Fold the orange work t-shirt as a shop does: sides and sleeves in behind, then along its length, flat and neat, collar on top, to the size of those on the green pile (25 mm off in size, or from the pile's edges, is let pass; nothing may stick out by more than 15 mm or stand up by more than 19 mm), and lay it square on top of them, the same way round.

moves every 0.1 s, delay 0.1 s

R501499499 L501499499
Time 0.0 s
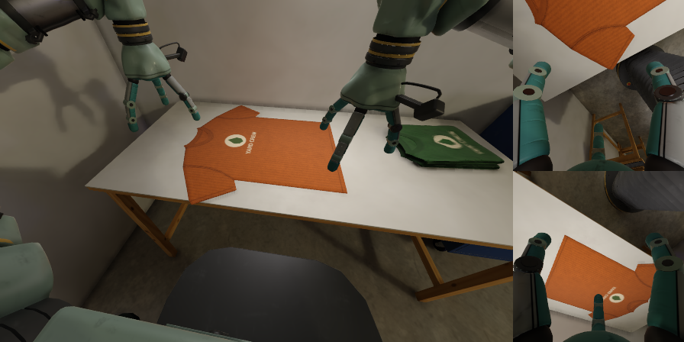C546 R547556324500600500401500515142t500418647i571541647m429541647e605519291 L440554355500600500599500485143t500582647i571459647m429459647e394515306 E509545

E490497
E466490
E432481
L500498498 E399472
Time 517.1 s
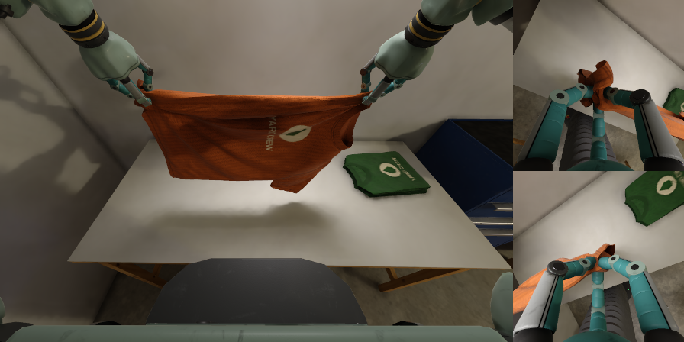C549 R571552361500591542551536422005t500488645i508503643m490505643e618528292 L427552360500591541550465579007t500512644i510495643m490494644e380513285 E500548

R500499523504501500500 L500499523504500500500
R500500525505501500500 L500499526505500501500
R500500527506500500500 L500500527505499500500
R501500529506500500500 L500500529506500500500
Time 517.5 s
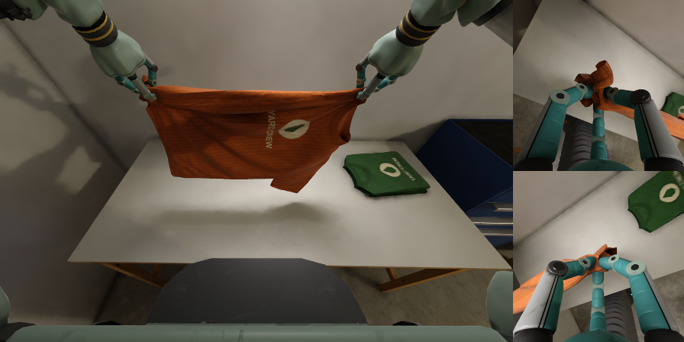C549 R571552369500589545550539423005t500488645i508503643m491505643e615529295 L427552368500590545550461578007t500512644i510495643m490494644e382513288 E500548

R501499531507500500500 L500500531507500500500
R500500534507500500500 L499500533507500500500
R500501535507500500500 L499501535507500500500
R500502537507500500500 L499501536507500500500
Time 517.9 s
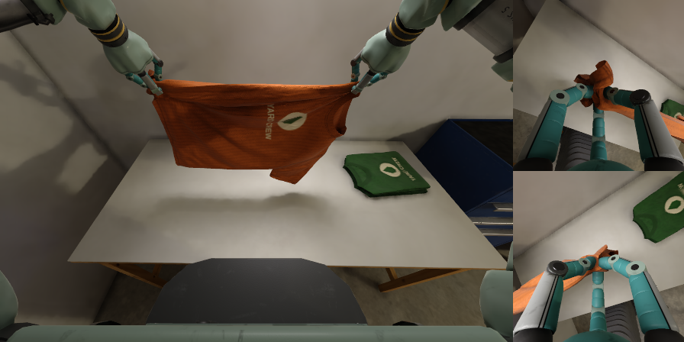C549 R571553380500586551550544426005t500488645i508503643m491505643e612530299 L427553379500586551550456575007t500512644i510496643m490495644e385515292 E500548

R500502537508500500500 L499502537508500500500
R500502538508500500500 L499502538508500500500
R500502537508500500500 L499503538508500500500
R500503537508500500500 L500503537508500500500
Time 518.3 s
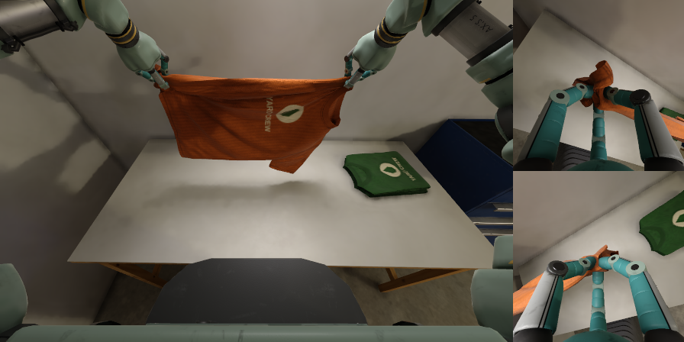C549 R571554393500582558550550429005t500488645i508503643m491505643e607533303 L427554392500582557550450571007t500512644i510496643m490495644e390518298 E500548

R500504537509500500500 L499504537508500500500
R500506537509500500500 L500505537509500500500
R500506537509500500500 L499507537509500500500
R500508536508500499500m523488484 L500508536509500501500
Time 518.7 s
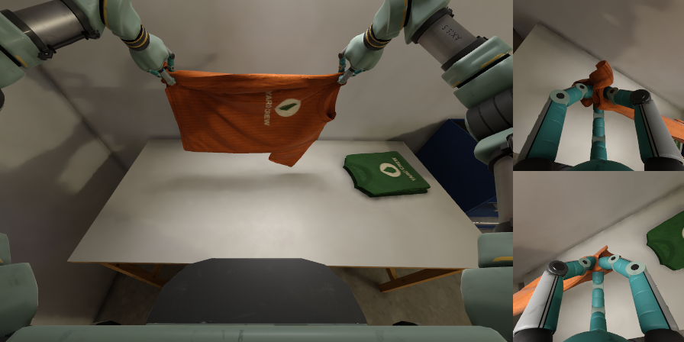C549 R571556406499576565550556434005t500488645i508503643m491505643e601536308 L427556405500577564550444566007t500512644i510496643m490495644e395522304 E500548

R500509535508500499500 L499509534508499501500
R500511533508500500500 L500510533508499500500
R500510531508501500500 L499510531507500500500
R500511529507501500500 L499511529507500500500
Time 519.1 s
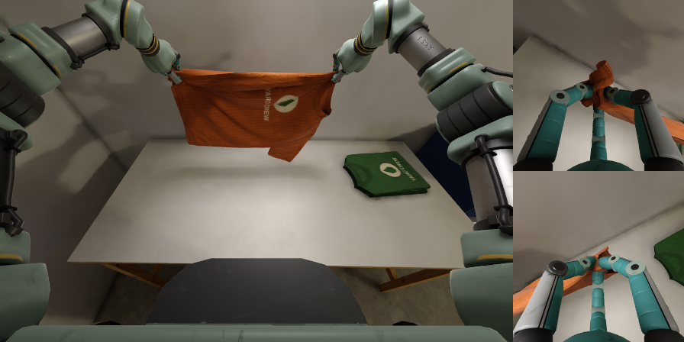C549 R571559419499570571550561439005t500488645i508503643m491504643e595540312 L427559418500571571549439562007t500512644i510496643m490495643e401527309 E500548

R500510528507500500500 L500511527507500500500
R500510525507500500500 L500511525507500500500
R500510523506500500500 L499510523506500500500
R500509520506500500500 L500509520506500500500
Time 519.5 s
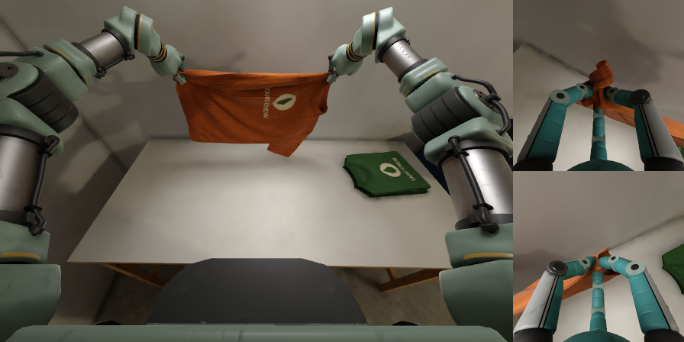C549 R571563429500565576550566444005t500488645i508503643m491504643e587543316 L427563427500566575550435557007t500512644i510496643m490495643e407533314 E500548

R500508516505500500500 L499507517
R500505509 L500504510
L500501503502500500500
hold
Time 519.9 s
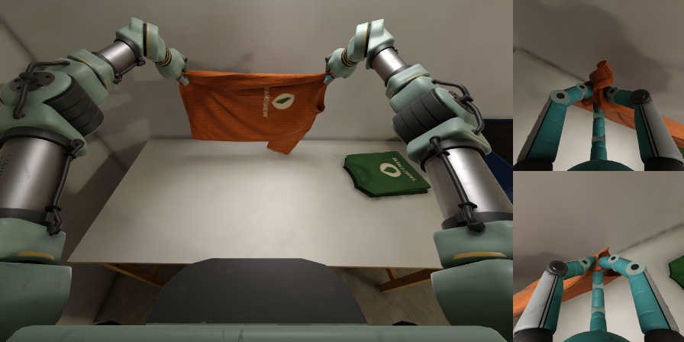C549 R571566435499562579550568447005t500488645i508503643m491504643e580545319 L427566434500563578550432555007t500512644i510496643m490495643e414537317 E500548

hold
hold
hold
R500506493499501500500 L500506493499500500500
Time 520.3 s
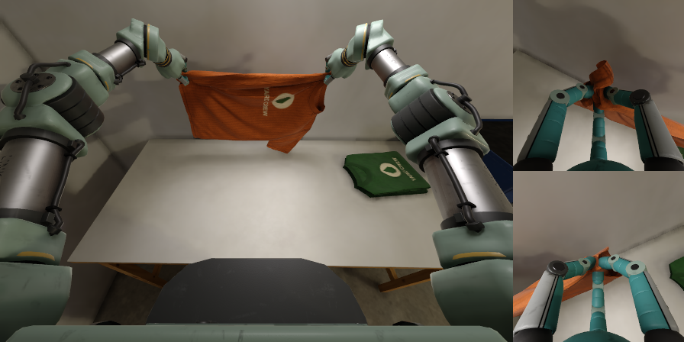C549 R571566435499561579550569447005t500488645i508503643m491504643e580545319 L427566434500562579550432554007t500512644i510496643m490495643e414537317 E500548

R500513490497500500500 L501513490497500500500
R501520486496500500500 L500520486496499500500
R501521484495500500500 L500522484495500500500
R501523483495500500500 L500523483495500500500
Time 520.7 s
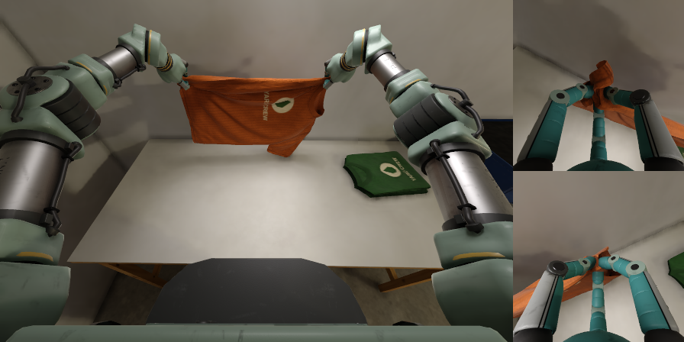C549 R571570433500564577550567445005t500488645i508503643m491504643e582547318 L427570432500564576549434556007t500512644i510496643m490495643e412538317 E500548

R500523482494500500500 L500524482494500500500
R500525481494500500500 L500525481494500500500
R500526480494500500500 L501525480494500500500
R500526479494500500500 L500526480494500500500
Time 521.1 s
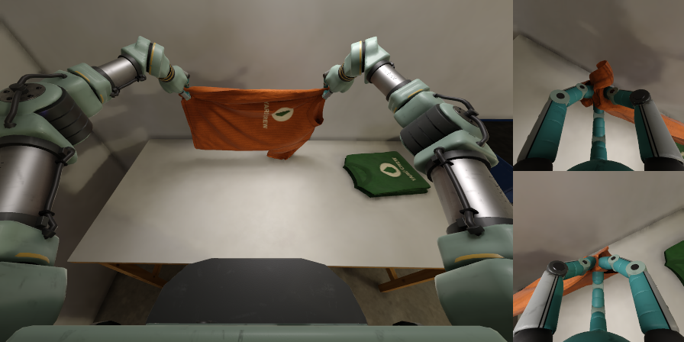C549 R571579428500569573550563441005t500488645i508503643m491504643e587551317 L427579427500569572549437560007t500512644i510496643m490495643e408541315 E500548

R500528478493500500500e506516498 L501527478493500500500
R500527477493500500500 L500528477493500500500
R500528476492500500500 L501528476492500500500
R501527475492500500500 L500527475492500500500
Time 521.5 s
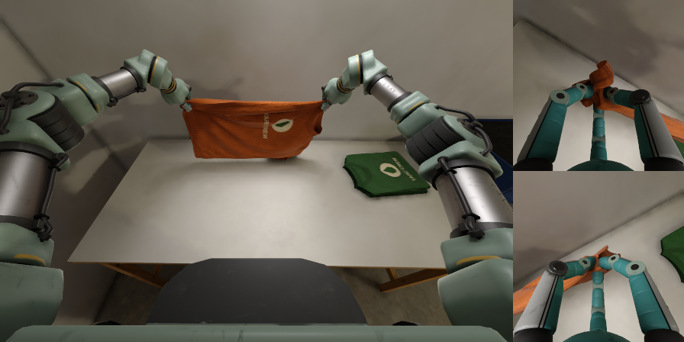C549 R571589421500574567550558436005t500488645i508503643m491504643e592556315 L427589420500575567550442565007t500512644i510496643m490495644e403543314 E500548

R501526473492500500500 L500526473492500500500
R500524471492500500500 L500524471492500500500
R500522469491500500500 L500523468491500500500
R500521466491500500500 L501521466491500500500
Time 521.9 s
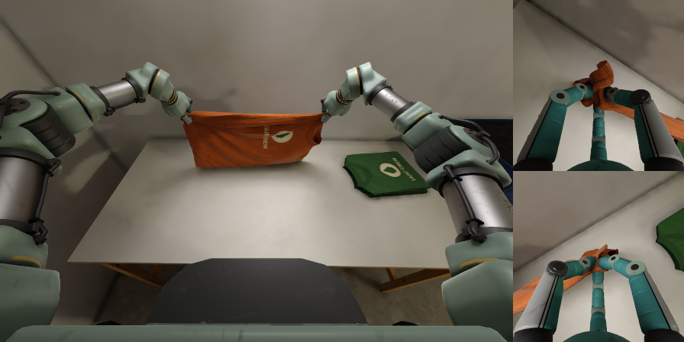C549 R571598413500580560550552431005t500488645i508503643m491505643e597560312 L427598412500580560550448570007t500512644i510496643m490495644e399545311 E500548

R501520464491500500500 L500520464490500500500
R501520463491500500500 L500519463491500500500
R500520463491500500500 L500520463491500500500
R500522464490500500500 L500521464491500500500t500482490
